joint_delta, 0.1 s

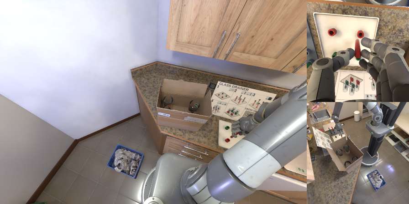R joints 35 39 -1 108 -9 37 -134, 481 -307 1063, 0 -1 -100, 4 100 -1, 13, tips 0 -19 175, 30 15 178, 0 17 178, -30 15 178. Torso joints 989. Base. Camera 11 178 1849, 57 17 -81, 29 -96 0

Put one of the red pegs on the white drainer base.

R497496502509501499505487t500501500i500500500m500497499r500500500 B500500500
